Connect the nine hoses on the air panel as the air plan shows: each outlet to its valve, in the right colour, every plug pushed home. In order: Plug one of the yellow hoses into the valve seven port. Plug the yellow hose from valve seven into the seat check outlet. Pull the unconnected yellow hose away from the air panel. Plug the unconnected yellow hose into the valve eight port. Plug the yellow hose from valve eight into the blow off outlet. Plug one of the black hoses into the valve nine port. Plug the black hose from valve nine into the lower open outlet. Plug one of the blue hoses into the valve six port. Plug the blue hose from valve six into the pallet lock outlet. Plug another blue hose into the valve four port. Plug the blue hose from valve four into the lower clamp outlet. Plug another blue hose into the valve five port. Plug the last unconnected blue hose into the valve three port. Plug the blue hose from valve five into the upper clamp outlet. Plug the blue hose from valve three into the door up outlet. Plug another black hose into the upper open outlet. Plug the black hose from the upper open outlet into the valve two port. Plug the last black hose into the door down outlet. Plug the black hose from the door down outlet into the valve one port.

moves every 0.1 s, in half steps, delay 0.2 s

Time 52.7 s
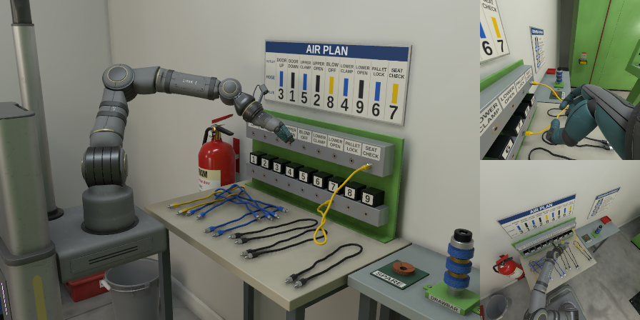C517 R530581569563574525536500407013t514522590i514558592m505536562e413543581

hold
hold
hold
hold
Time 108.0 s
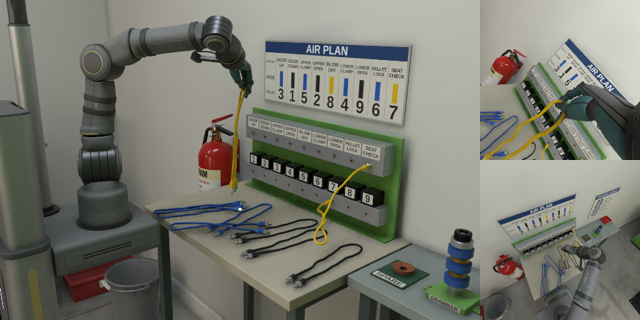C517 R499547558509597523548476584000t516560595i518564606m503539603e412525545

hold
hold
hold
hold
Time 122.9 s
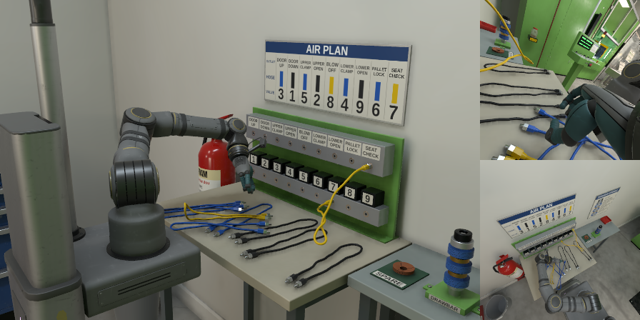C517 R507623573532594486487490401013t515521590i514557591m505536563e426572565

R505540511
R503518503
hold
hold
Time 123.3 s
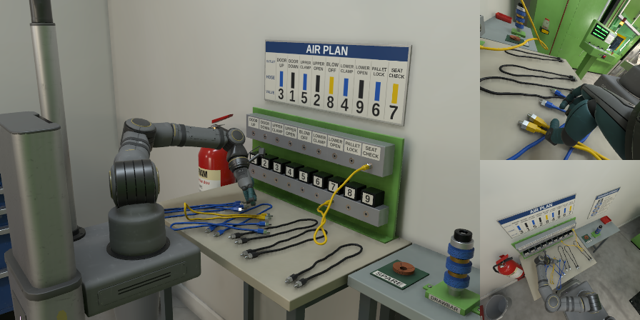C517 R509634580534594497493499400013t515521590i514557591m505536563e427578567

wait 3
R501498497
hold
R501498497
hold
hold
R511516495513500499500t500501500i500499500
R520534491523498499500t500506498i501495498m500500498
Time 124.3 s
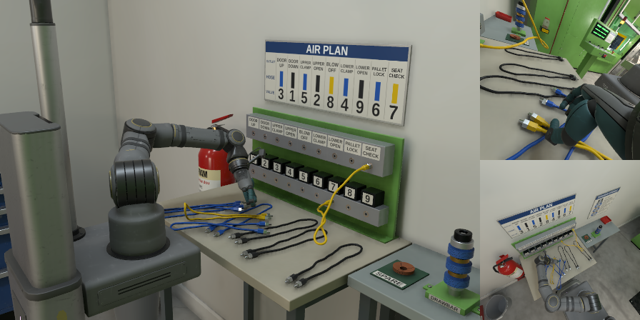C517 R509635580534594497492500400013t515521590i514557591m505536563e427578567

R527546487532496499500t500502500i500498500m500500499
R527546487532496498500t500506498i501495498m500500498
R518540490522498500500t499498501i499502501m500500501
R509532496
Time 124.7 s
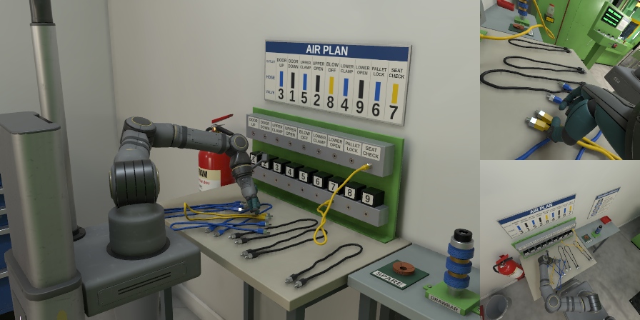C517 R512641579535593511494514401008t515524590i515554591m505536561e426577567

R504520498t500497501
R502512495
R501508491497502499500t500499501
R504508488496506500500
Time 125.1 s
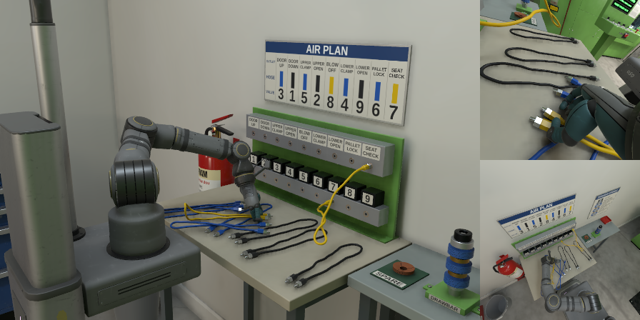C517 R514646579535592518494521402010t515523589i514556591m505536562e427577567

R503506486486510502500
R501502482476516504500t500499501
R500504485469518504500
R502506488471516503500
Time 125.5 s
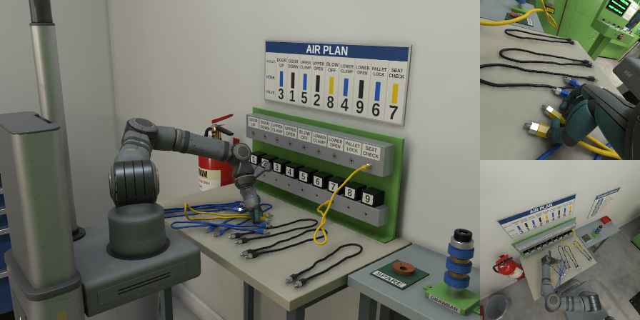C517 R513647576535593512490516402011t514523590i514556591m505536562e427578567

R503506492479510502500t500500501
hold
R505510496
Rt500502499
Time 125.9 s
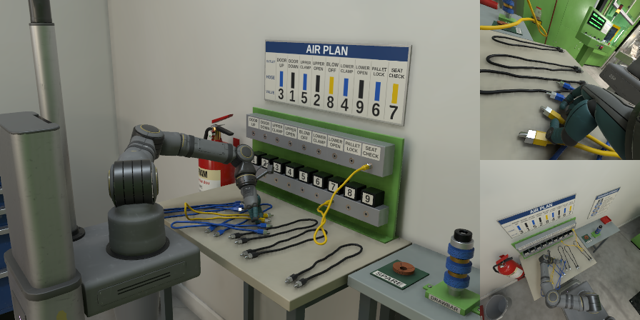C517 R513646574534594495482502402012t515521591i514556591m505536562e432583569

hold
hold
Rt500503499
Rt500504499i500498500
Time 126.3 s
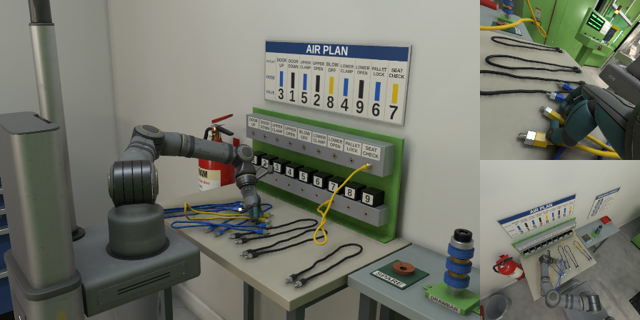C517 R513646574534594495482501402012t514521591i514556591m505536562e432583569

Rt500506499i500495500
hold
Ri501495500
Rt500497500i501495500
